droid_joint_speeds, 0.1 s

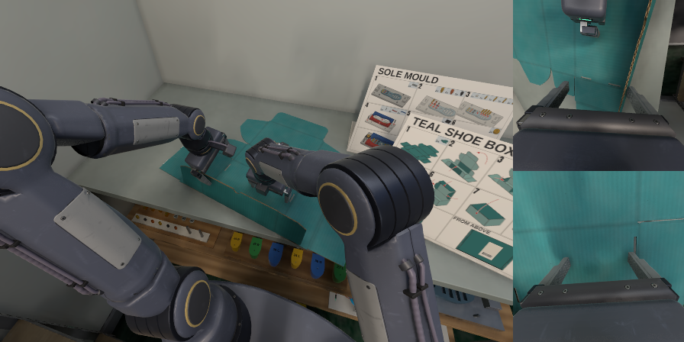R joints -56 60 -14 81 -17 47 65, 447 153 17, 25 -3 -97, -11 -99 0, 110. L joints 13 4 1 117 -20 38 -99, 416 315 107, 32 -4 -95, -94 10 -33, 110. Torso joints 472. Base. Head 23 50. Camera 42 31 631, 59 25 -77, 39 -92 0

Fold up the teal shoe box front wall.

[0.00, 0.00, 0.00, -0.01, 0.00, 0.01, 0.00, 0.00, 0.05, 0.33, -0.01, -0.12, 0.04, -0.33, -0.02, 0.00, 0.000, 0.000, 0.000, 0.00, 0.00, 0.00]
